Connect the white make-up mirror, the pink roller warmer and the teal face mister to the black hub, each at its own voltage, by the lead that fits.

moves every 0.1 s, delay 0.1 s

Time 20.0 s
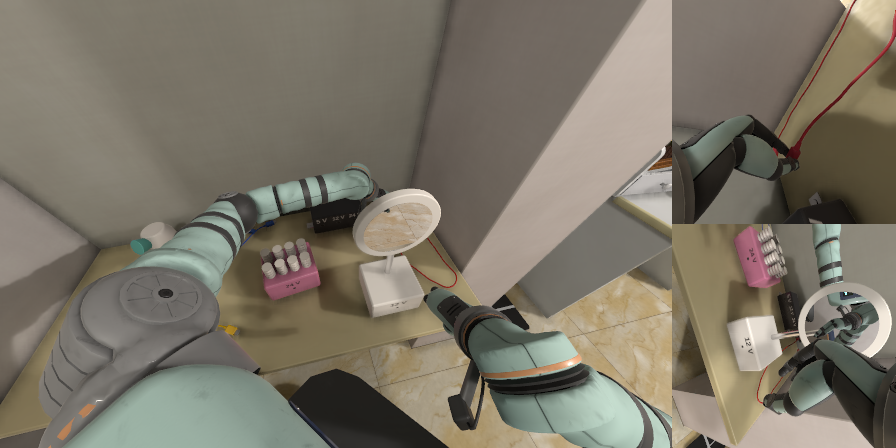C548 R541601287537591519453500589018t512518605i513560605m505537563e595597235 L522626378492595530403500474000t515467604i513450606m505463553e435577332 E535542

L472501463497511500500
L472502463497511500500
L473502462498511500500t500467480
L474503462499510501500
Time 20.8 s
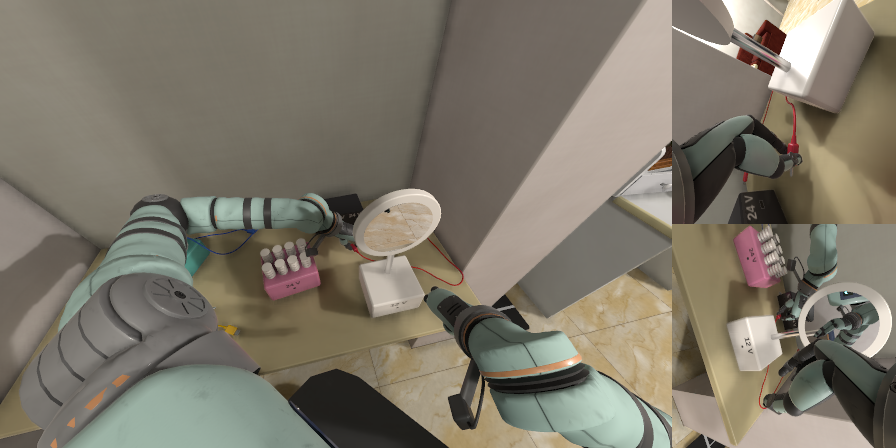C548 R541601287537591519453500589018t512518605i513560605m505537563e595597235 L501630347500596529400500503000t521465604i513450606m505463553e410570323 E535542

L483507458501509500500t494470482i508537477
L485507457501509500500
L487507455501509500500
L491508455502509500500t489472483i508537476
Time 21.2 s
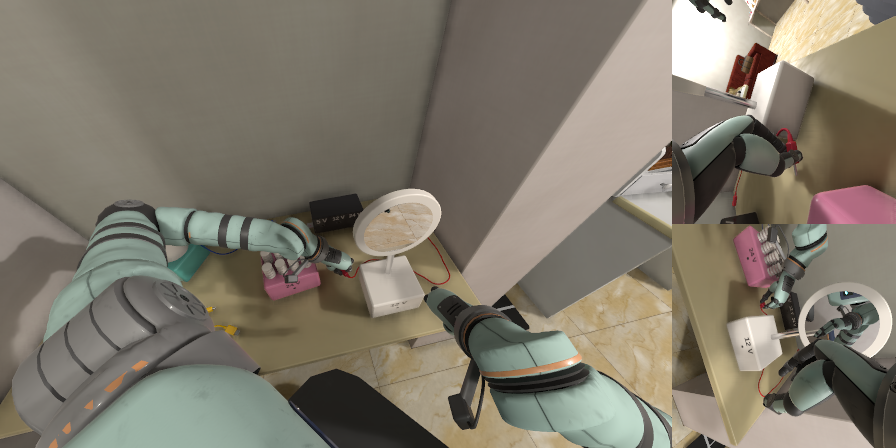C548 R541601287537591519454500589018t512518605i513560605m505537563e595597235 L493634326505595531402500519000t524463603i513450606m505463553e399568315 E535542

L494509456502509499500
L498509461502507499500
L500509467502506499500
L502508477t487472483i508538476
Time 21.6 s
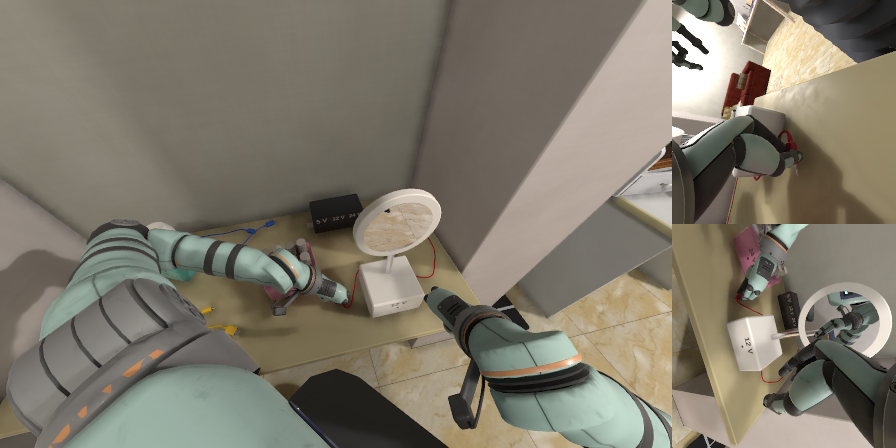C548 R541601287537591519454500589018t512518605i513560605m505537563e595597235 L492638312510594533404500528000t524463603i513450606m505463553e397573310 E535542

L502506485501502500500
L502504491t485472482
L501503495500501500500
hold
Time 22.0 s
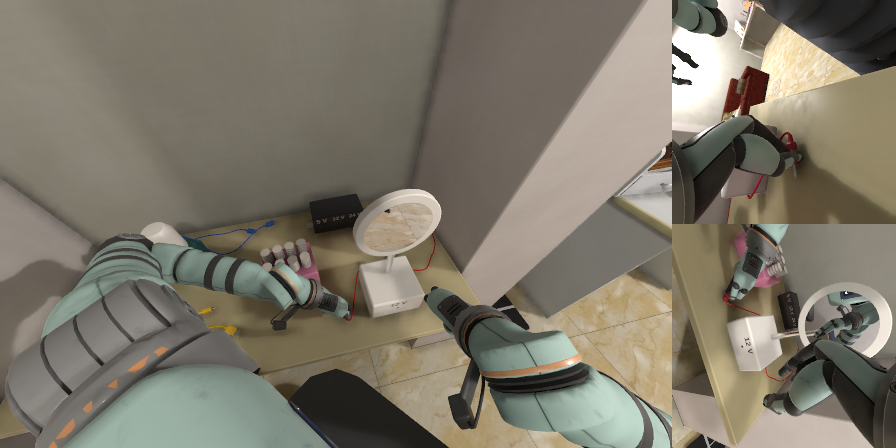C548 R541601287538591519454500589018t512518605i513560605m505537563e595597235 L493640306511593534405500531000t524463603i513450606m505463553e397579307 E535542

L500502498t485472482i508539474
hold
hold
L497501497500503500500
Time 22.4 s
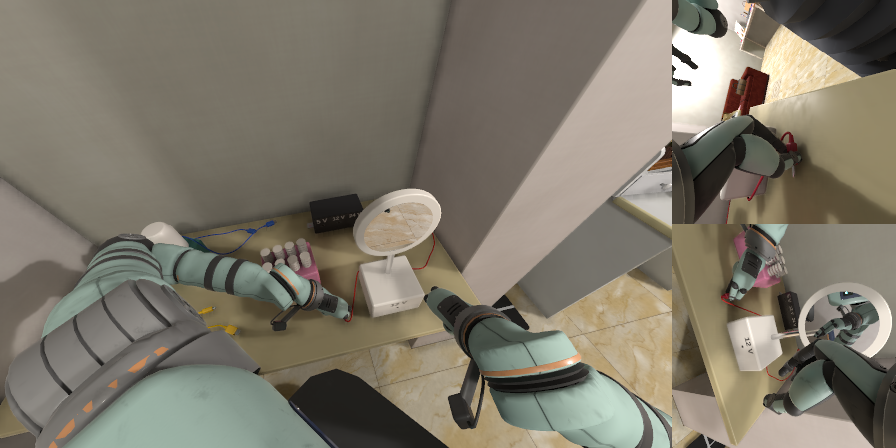C548 R541601287537591519454500589018t512518605i513560605m505537563e595597235 L493641306511593534405500531000t522464603i513449606m505463553e397579307 E535542

L494501495500507500500
L489500491500512500500t486472482i507540473
L485498488500516500500
L483498487500517501500t513470483i507536477
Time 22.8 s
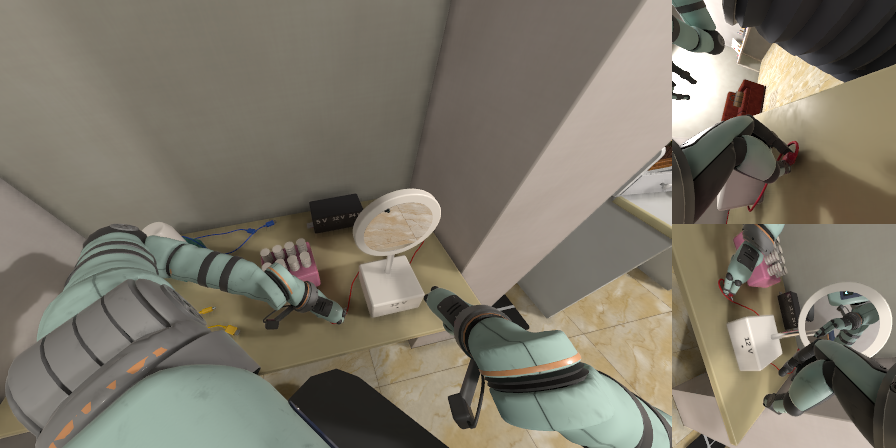C548 R541601287538591519454500589018t512518605i513560605m505537563e595597235 L489641303516593532410501544000t496460598i516460603m505463553e395574308 E535542

L484498489500518501500t520483493i503510493
L492500495500516500500i499494507
L500502504500512500500t509489494
L505502507500507501500t506492496i498494506
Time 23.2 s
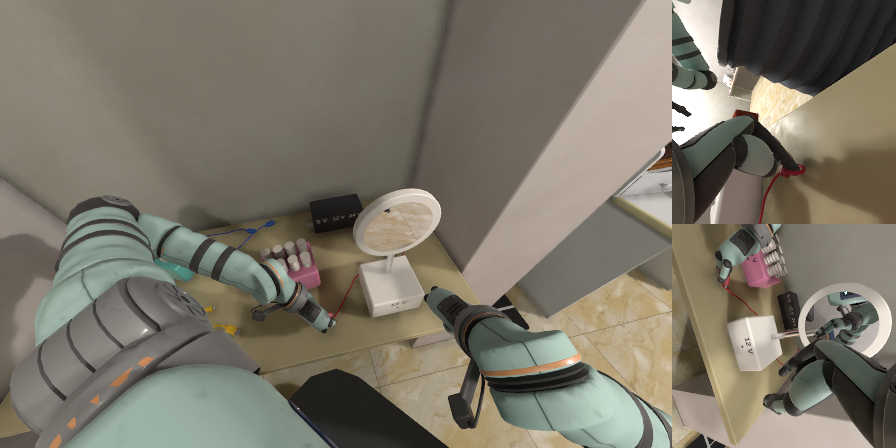C548 R541601287538591519454500589018t512518605i513560605m505537563e596597235 L485641301524593527425500566000t509448595i519481590m505460553e398561315 E535542

L507501507500504501500t506491495i499497503m500502500
L506500504500502500500t506489494i500498501
L503499502t503517509i496478514m500503509
L501499500i495477515
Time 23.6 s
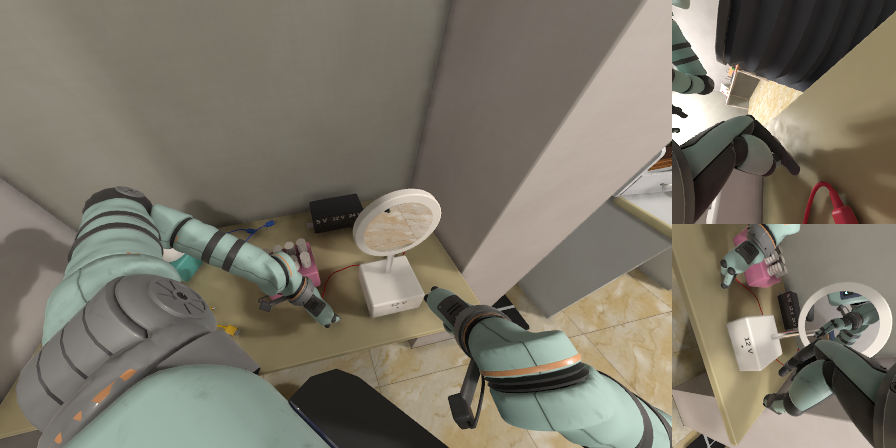C548 R541601287538591519454500589018t512518605i513560605m505537563e595597235 L487642303525593526427500568000t509451598i518479593m505461554e401561318 E535542

Lt504513507
Lt504505503i498489505
Lt505505502i498489504
Lt505506502i498488505
hold
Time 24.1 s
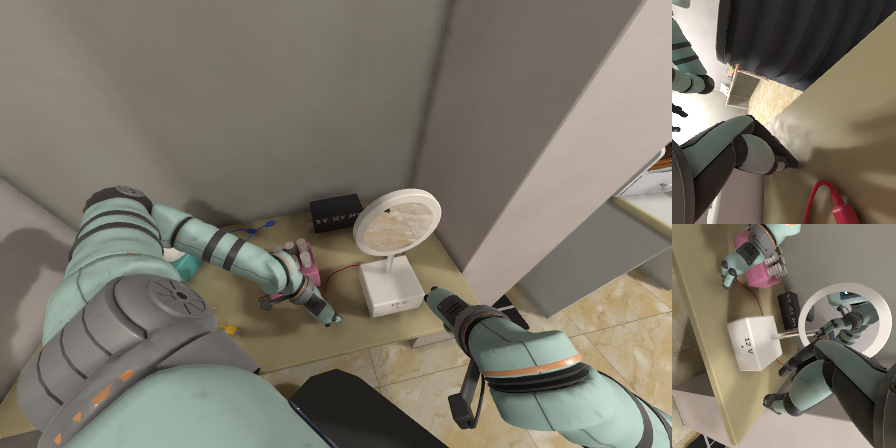C548 R541601287537591519454500589018t512518605i513560605m505537563e596597235 L487642303525593526427500568000t507459602i516468601m505463562e401561318 E535542

L500499499i499489504
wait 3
Lt505504501
hold
Li500490503
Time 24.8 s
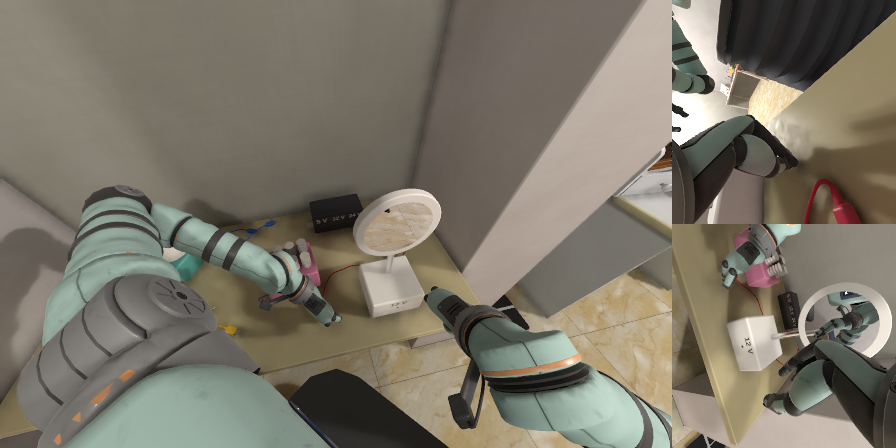C548 R541601287538591519454500589018t512518605i513560605m505537563e595597235 L487642303525593526427500568000t507461602i516466602m505463562e401560318 E535542

Lt504502501i500491503
Li500492503
hold
Li500492503
hold
hold
Li501492503
Lt503502501
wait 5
Li501492503
hold
hold
hold
Lt502502501
hold
hold
Lt502502501
hold
hold
L500500498t502502501
hold
hold
Li501492503
hold
hold
hold
L501497500i502491503
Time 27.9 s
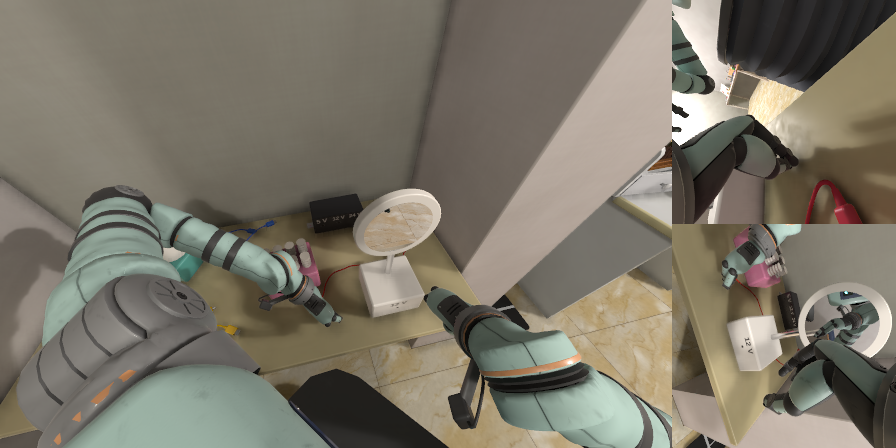C548 R541601287537591519454500589018t512518605i513560605m505537563e595597235 L487641303525593526427500568000t507461602i517466602m505463562e401560318 E535542

L502494502t502505501i502490504
L503488506t502511501i501486504
L505483511t502517501i500481503
L509476520t501515501i498481502
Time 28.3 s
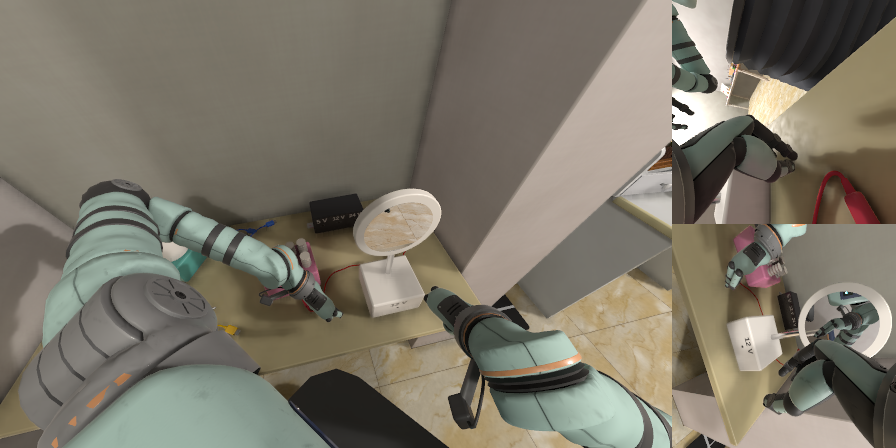C548 R541601287538591519454500589018t512518605i513560605m505537563e596597235 L488638306525593526427500568000t509468603i518455606m505463562e401558319 E535542

L511471530500499500500t501509500i498487500
L512471537500498500500t501504500i498491499
L513473541500498500500t502501500i499497498
L515477544500497500500i499500498
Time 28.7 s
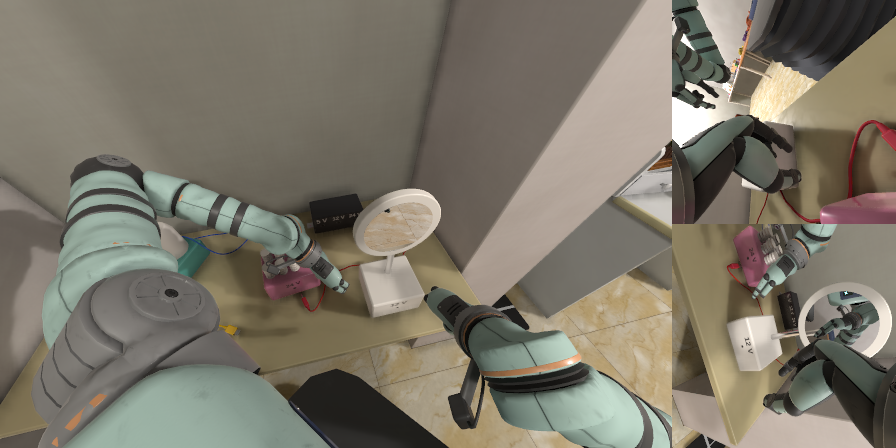C548 R541601287538591519454500589018t512518605i513560605m505537563e595597235 L493626320524593527426500567015t510480604i516441607m505463562e404548322 E535542

L518481545499497500500i498501499
L524487544499496501500i498501499
L530493541499494501500
L538498534498493501500t501499501
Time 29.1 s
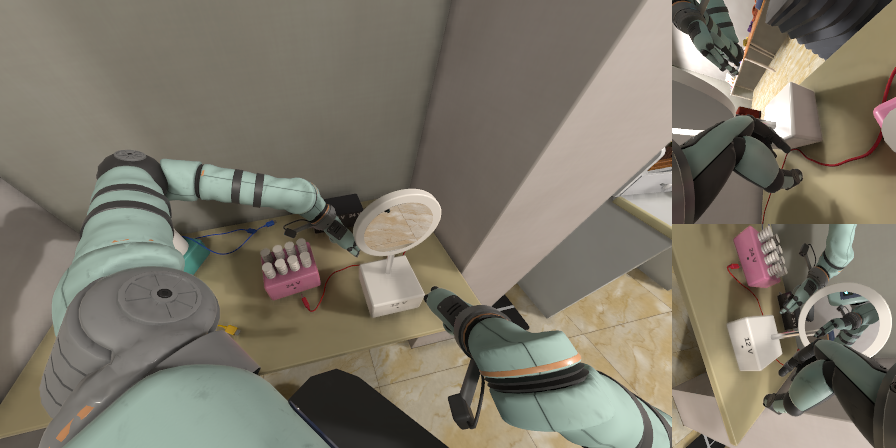C548 R541601287538591519454500589018t512518605i513560605m505537563e595597235 L504620343521594526422500562015t511480604i514442605m505463562e413551328 E535542

L545503526498493502500i499500500
L549506519499494502500t501499500
L551508514499495502500e551515515
L551510512499495502500e552514511
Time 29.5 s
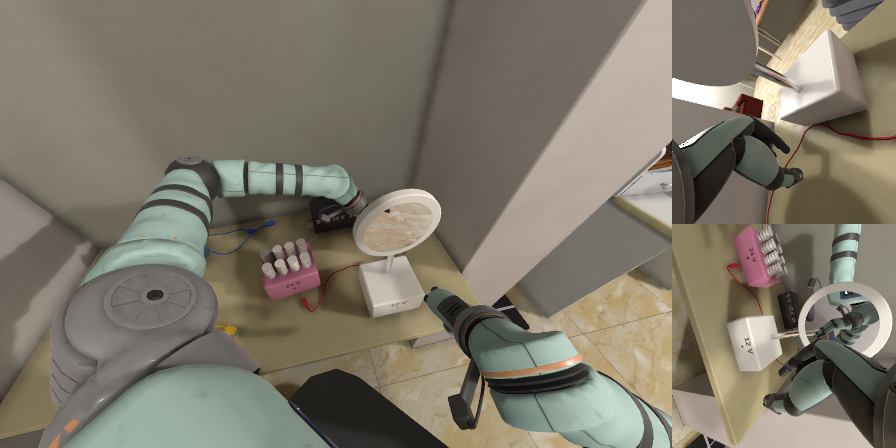C548 R541601287538591519454500589018t512518605i513560605m505537563e595597235 L522622352517596524417500556014t512479604i513442605m505463562e427558335 E535542

L551510511499495501500e553515507
L548511511499496501500e552515502
L542512510499497501500e549515498
L531510508
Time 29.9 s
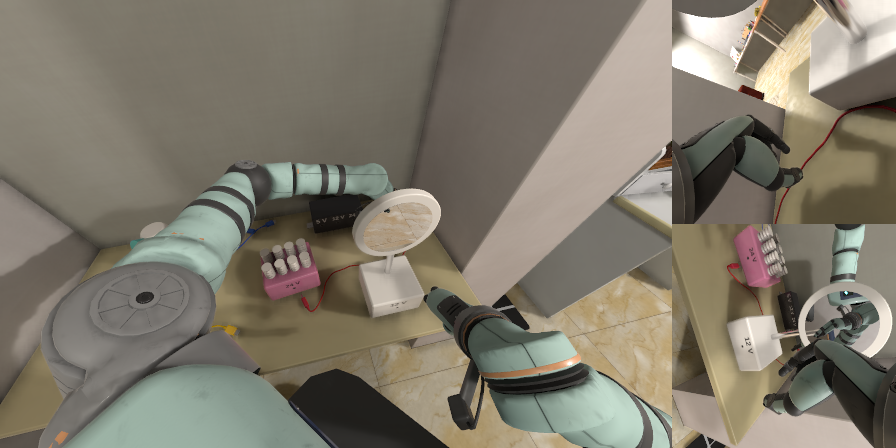C548 R541601287538591519454500589018t512518605i513560605m505537563e595597235 L545628359513597522414500551014t512479604i513442605m505463562e455565338 E535542

L519507505
L509503502501499500500
hold
hold
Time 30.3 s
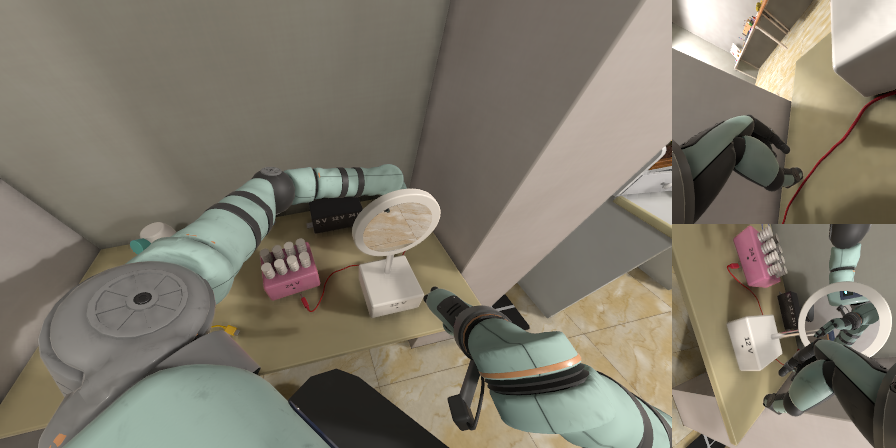C548 R541601287537591519454500589018t512518605i513560605m505537563e595597235 L550630361513597522414500550014t512479604i513442605m505463562e462567337 E535542

hold
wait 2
L500499499
L499499500
hold
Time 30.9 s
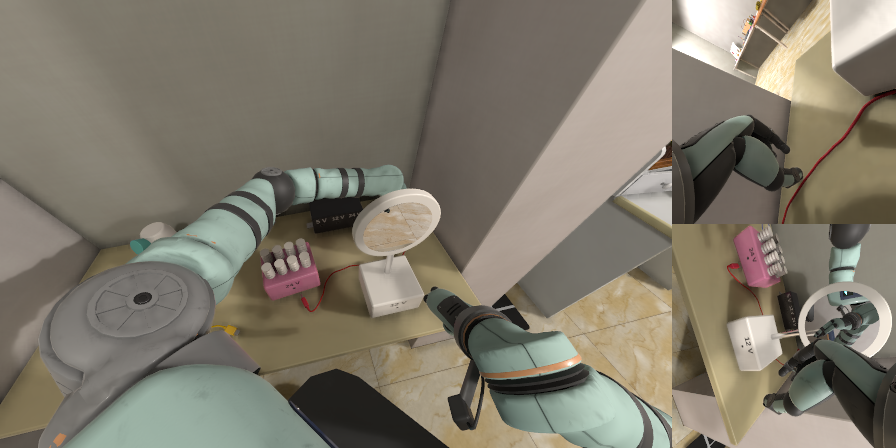C548 R541601287537591519454500589018t512518605i513560605m505537563e595597235 L550630361513597522414500550014t512479604i513442605m505463562e462567337 E535542

hold
hold
L499504498499500498500
L499510498499501497500
L498515499498501496500
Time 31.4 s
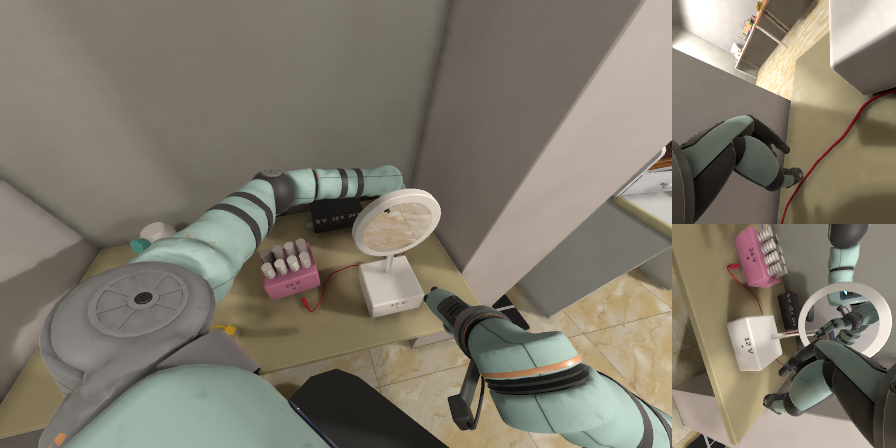C548 R541601287537591519454500589018t512518605i513560605m505537563e595597235 L550632361514597521414502550014t512479604i513442605m505463562e461570336 E535542

L497520499498501496500
L499517498499501497500
L500511499
L500506499
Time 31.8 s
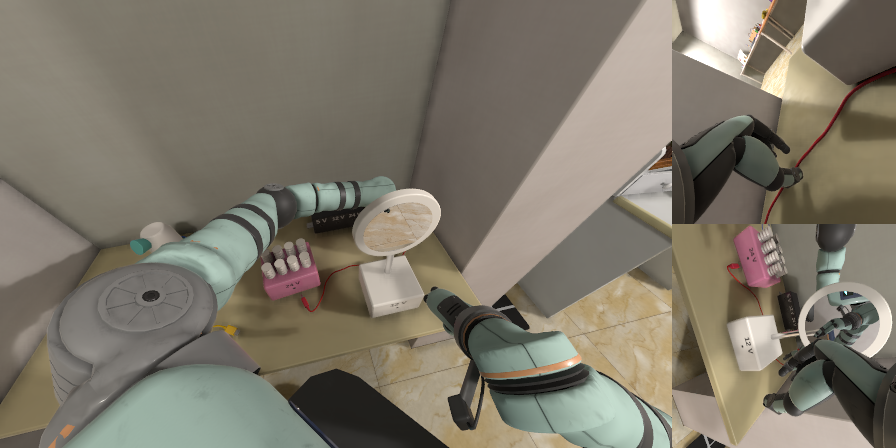C548 R541601287537591519454500589018t512518605i513560605m505537563e595597235 L550640361519596519415507552014t512479604i513442605m505463562e462577333 E535542

L499503499
hold
L500501499
Lt502501501
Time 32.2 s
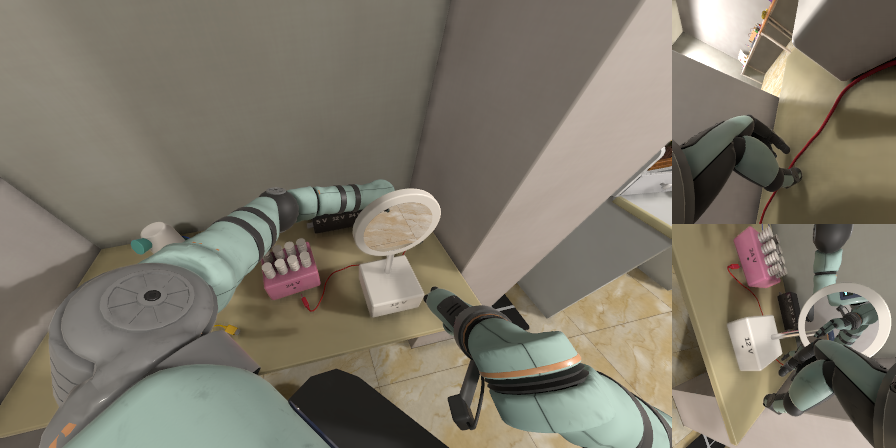C548 R541601287538591520454500589018t512518605i513560605m505537563e595597235 L550641362519596519415507552013t511478604i513442605m505463562e462577334 E535542

hold
Lt502500501i500503500
Lt501496500i500505500
Li500505500
Lt501495500i500505500
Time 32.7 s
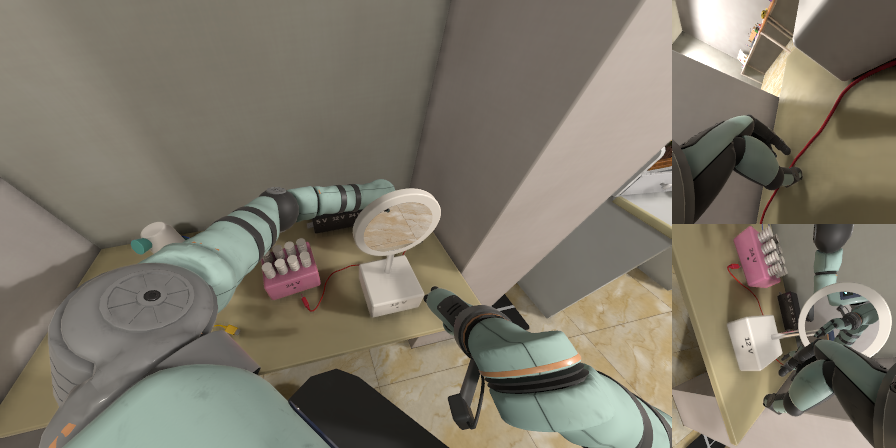C548 R541601287538591519454500589018t512518605i513560605m505537563e595597235 L550641362519596519415507552011t512477604i513446605m505463562e463577334 E535542

Li500505500
Lt501495500i500506500
Lt501495500i500506500
Lt501495500i501506500
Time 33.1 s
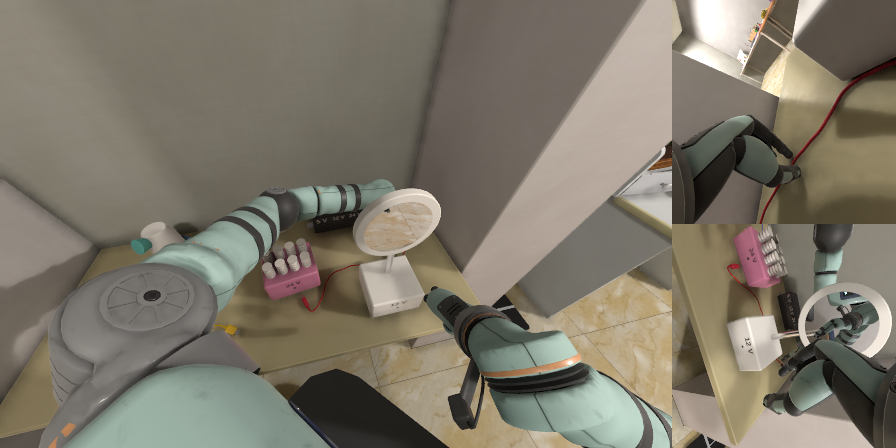C548 R541601287538591519454500589018t512518605i513560605m505537563e595597235 L550641362519596519415507552004t511474605i513452606m505463562e463577334 E535542

Lt502494500i501506499
Lt502494500
Lt502493500i501505499
Lt502493499
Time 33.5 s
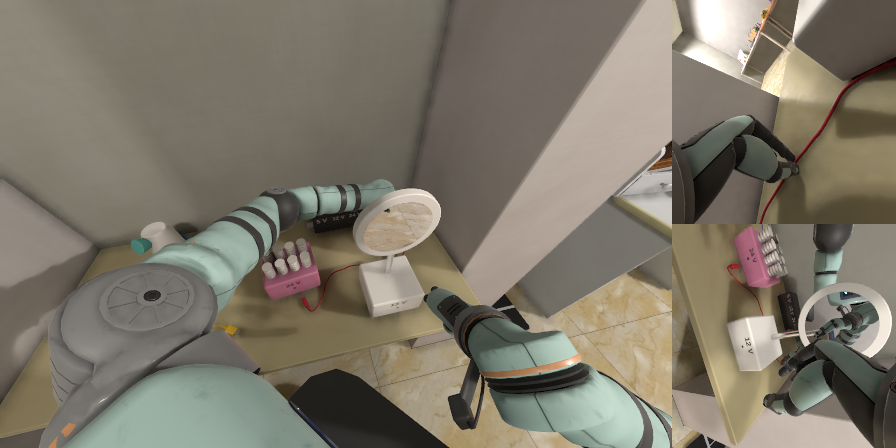C548 R541601287538591519454500589018t512518605i513560605m505537563e595597235 L550641362519596519415507552000t511470605i514458605m505463562e463577334 E535542

Lt501492499
Lt502492499i500503499
Lt502492499
Li500501500
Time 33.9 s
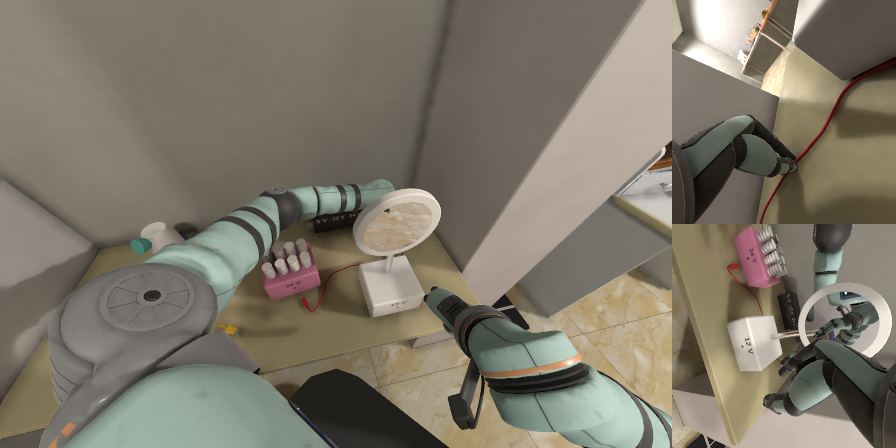C548 R541601287538591519454500589018t512518605i513560605m505537563e595597235 L550641362519596519415507552000t511466605i514459605m505463562e462577334 E535542

Lt503488496i502508497m500500499
L499500498t504481493i503516493m500500497
L498498498t504477490i503520490
L494492497t505477491i503519490m500500497
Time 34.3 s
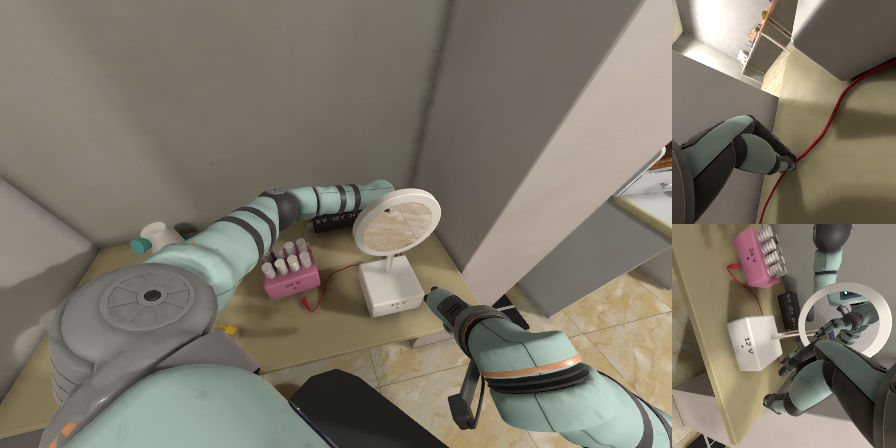C548 R541601287537591519454500589018t512518605i513560605m505537563e595597235 L549641361519596519415507552000t507462604i515462604m505463559e462577334 E535542

L488488496t507482494i503514493m500500497
L479488494500500501500t507484494i502512493
L471491492499500503500m500500498e474487505
L468493491499500503500t508483493i502512493m500500498
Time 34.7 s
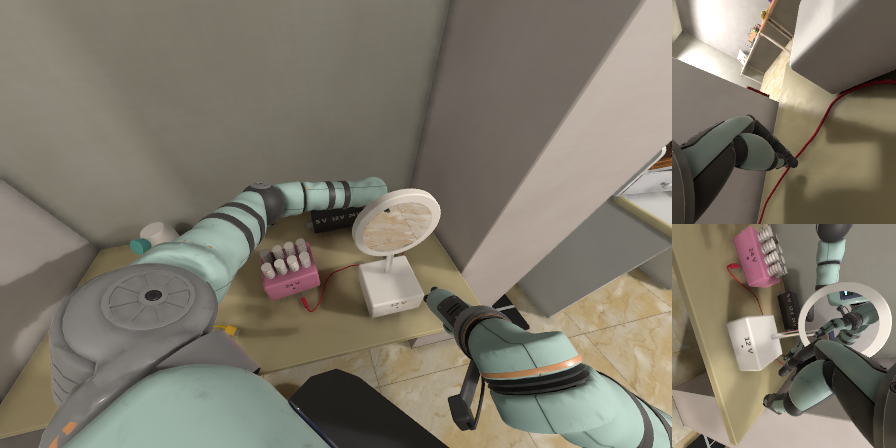C548 R541601287537591519453500589018t512518605i513560605m505537563e595597235 L540637359517597519414505551000t507457603i516468601m505462558e451573336 E535542

L467494491499500503500t506506502i498490504m500501498
L467495491499500503500m500502501
L467494491499500503500m500502502
L467494490499500503500m500501503
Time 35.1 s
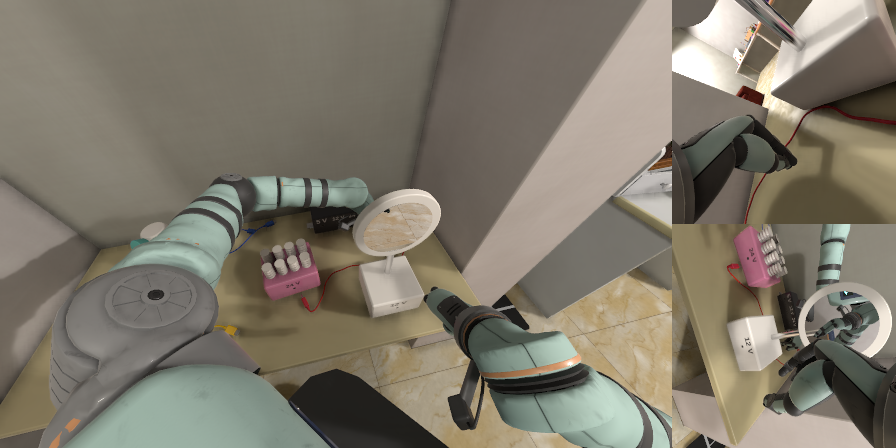C548 R541601287537591519453500589018t512518605i513560605m505537563e595597235 L526635355513597518414502551000t506460603i515464603m505463558e438568336 E535542

L467494489498499503500t506503501i500494502m500501503
L469493486498498503500
L470493483498498502500t505503501m500500502e475484495
L470493482498498502500
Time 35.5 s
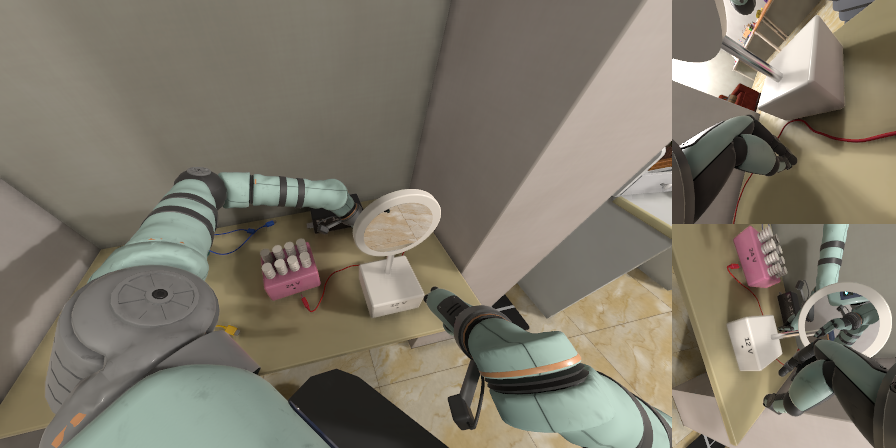C548 R541601287537591519453500589018t512518605i513560605m505537563e595597235 L511633349510598516413500549000t507460603i516463604m505464561e425561333 E535542

L471493482497497502500
L471492482497497501500t504503501i500494502
L472492481497497501500
L478496477498496501500
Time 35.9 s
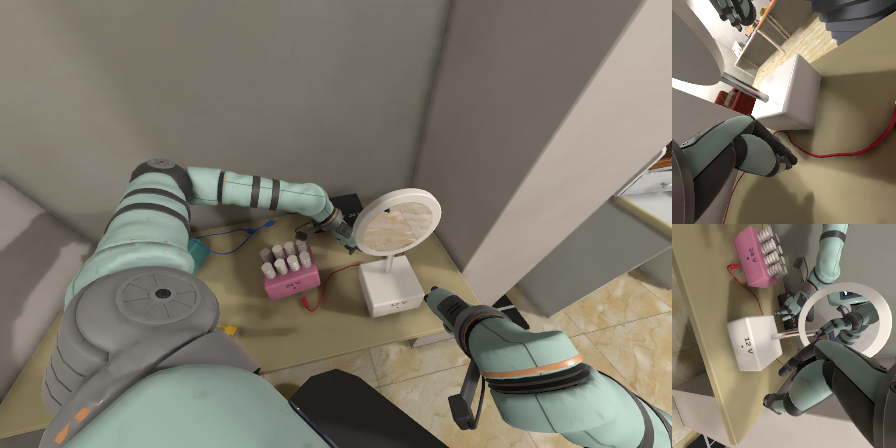C548 R541601287537591519453500589018t512518605i513560605m505537563e595597235 L498630341507599513410500545000t507461603i516463604m505463562e413554328 E535542

L485500473499495501500i500494502
L493502469499494501500
L499505466499494501500t503504501
L501506465500494500500i500494502
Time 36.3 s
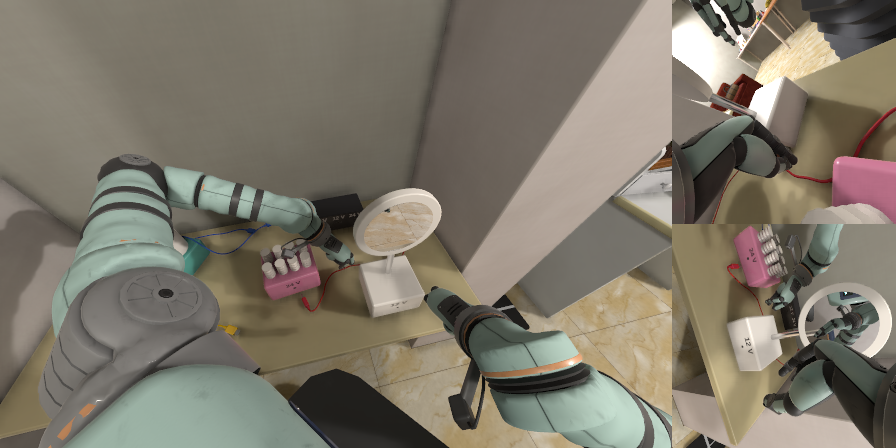C548 R541601287537591519454500589018t512518605i513560605m505537563e595597235 L494631331505599513407500537000t507461603i516463604m505463562e409551326 E535542

L502508465500494500500t503503501
L504512470500496500500t503502501i501495502
L504516476
L503514482
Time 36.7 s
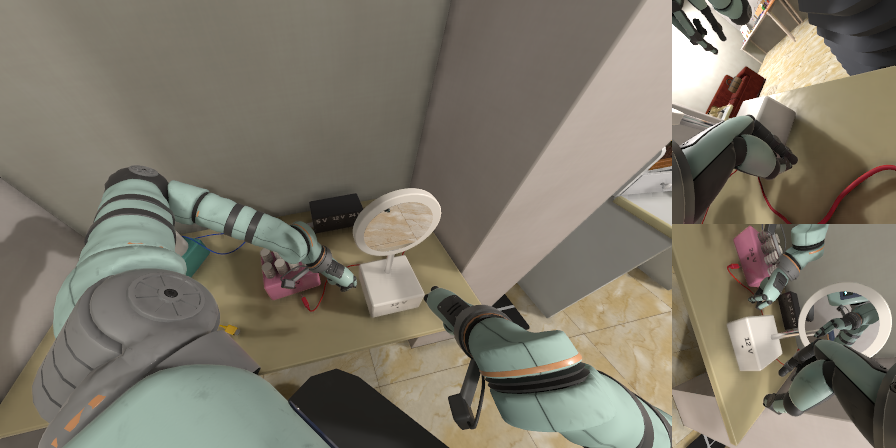C548 R541601287538591519454500589018t512518605i513560605m505537563e595597235 L496637316504599513405500531000t507461602i517462604m505463562e409559325 E535542

L503510488
L502505493m500500499
L501502495t502501500i500497501
hold
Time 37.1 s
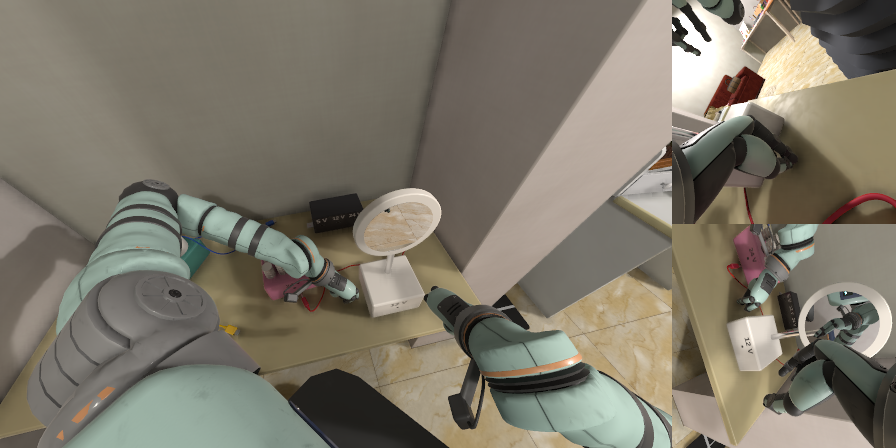C548 R541601287537591519454500589018t512518605i513560605m505537563e595597235 L496641312504599513405500531000t508461602i517461604m505463561e409563324 E535542

Lt502501500i501498500m500500499
Lt502500500i501499500m500500498
Lm500500497
Li501498501
R501498499 L499496500t502505501i500494502m501500500
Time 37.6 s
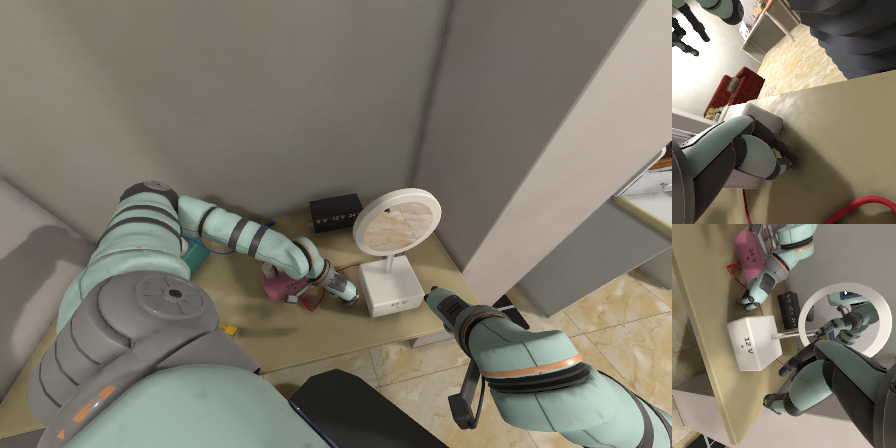C548 R541601287538591519454500589018t512518605i513560605m505537563e595597235 L496641312504599513405500531000t508460602i518462603m505463559e409563324 E535542

R503497500500500501500 L498492501500499500500t502515502i499486503m500500502
R505495501 L497488504t501520502i498480503m500500504
R507494501499500502500 L497483508500498500500t502516501i498484501
R510493502499500502500 L497476517501495500500i498491500
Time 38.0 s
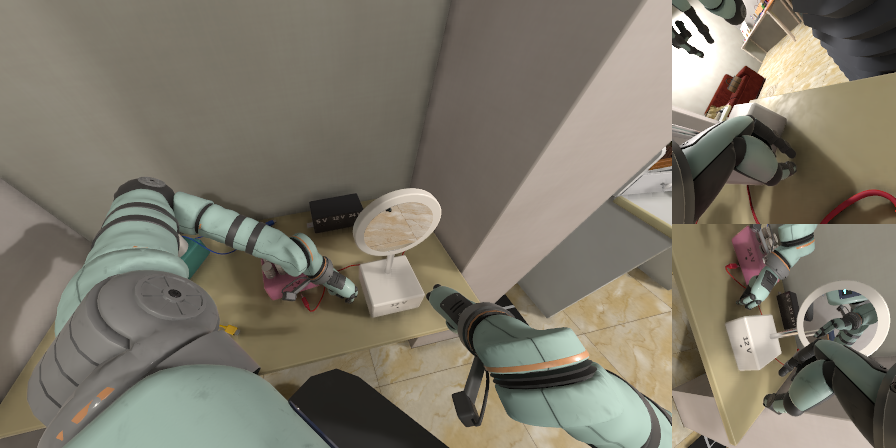C548 R543599288536591519453500589018t512518605i513560605m505537563e597595234 L495637314504599513405500530008t509475603i517446607m505463561e408558324 E535542

R512492504499500502500 L498470527501492500500i498497499
R513490505499500503500 L501469535502490499500
R515489505499500503500 L505470541502487499500t501500501
R516489505498500503500 L510472543502485500500i499500500
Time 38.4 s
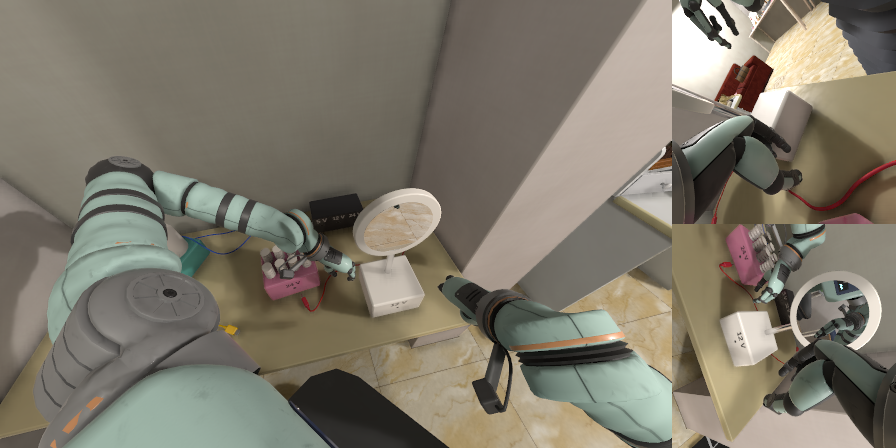C548 R548596290532593517453500588018t512518605i513560605m505537563e601593233 L495625328503599515401500517016t511481603i514441606m505463562e406547324 E535542

R517489506498501503500 L513474543503484500500
R517488506499500504500 L516475543503484500500t502499501i499500500
R517488506499500504500 L519475542503483500500t501500500
R516488506499500503500e504496497 L522476539504482501500t501500500
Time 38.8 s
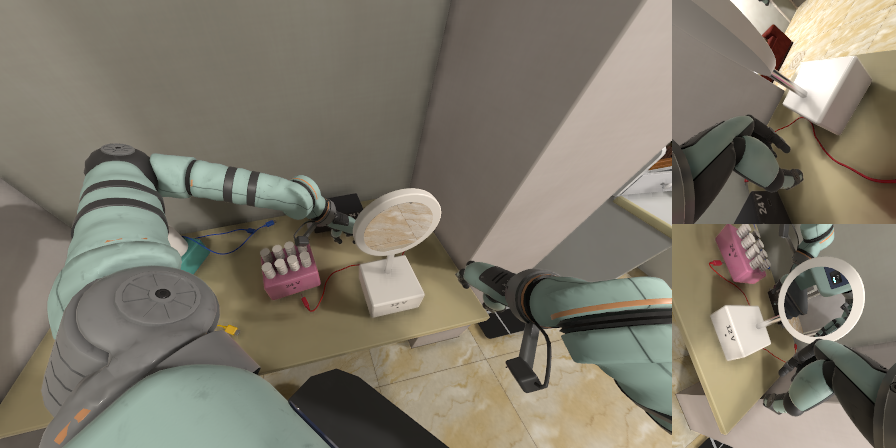C548 R554592293528595515454500589018t512518605i513560605m505537563e604590231 L500615345499598518400500495016t512480604i514441606m505463562e409546326 E535542

R517488506499501503500e503496498 L524475538504482501500
R516489506498501503500 L526475536504482500500
R515489505498500503500 L528476535504482500500
R514490505499500503500 L530475534503483501500e541500516
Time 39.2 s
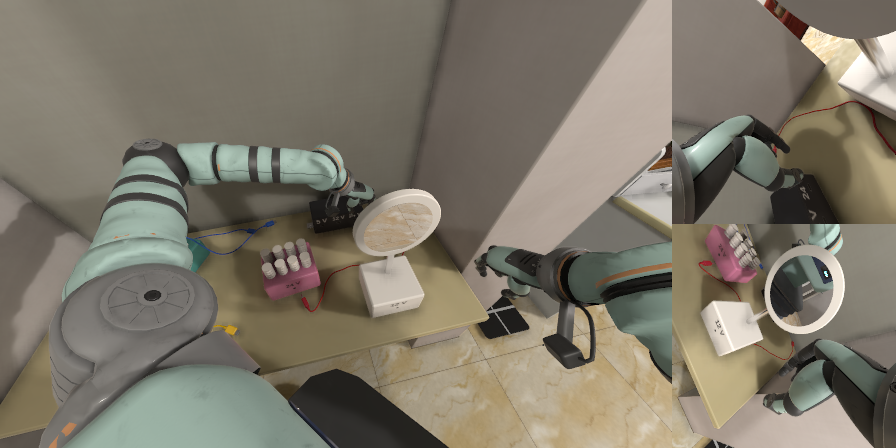C548 R562587297523597511454500589018t512518605i513560605m505537563e607586231 L511604365492597521406500465016t513480604i513441606m505463562e424548334 E535542

R512491504 L532475533503483501500e543497514
R510493503500500502500 L532478530504485501500
R507494501 L530480526503488501500
R505495500499500501500 L523486519502493501500
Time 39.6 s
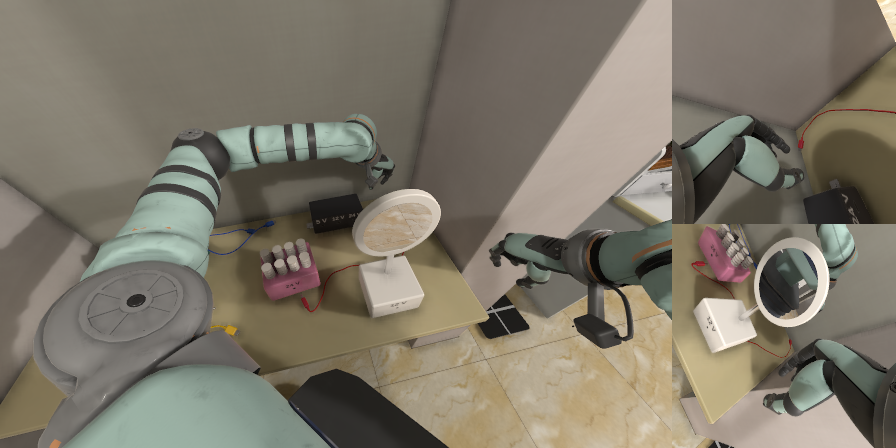C548 R567585299519598510454500589018t512518605i513560605m505537563e608585230 L524594380485597521417500444016t513480604i513441606m505463562e442547339 E535542

R503496500 L514492512502497500500
L506496505502499500500
L501498501
hold
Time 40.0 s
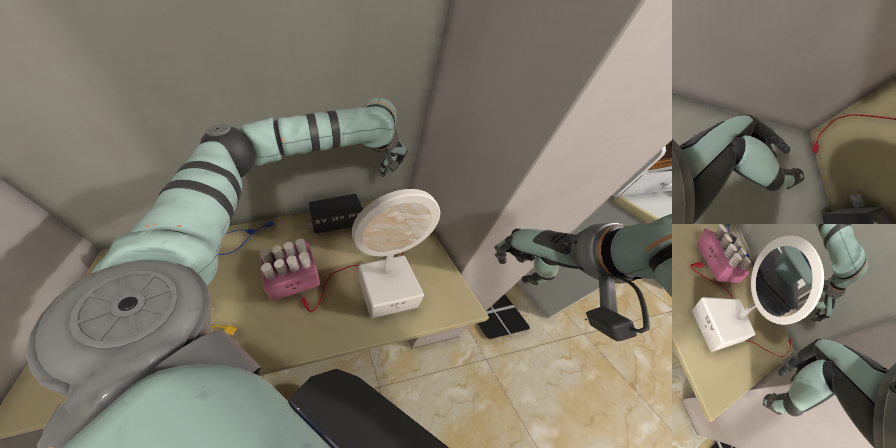C548 R568584299518598509454500589018t512518605i513560605m505537563e608584230 L530591385484596522420500440016t513480604i513441606m505463562e447547339 E535542

hold
R500499499
R500504500e510493497 L500504499e502509501
R500511500e521487493 L500512499e502520503
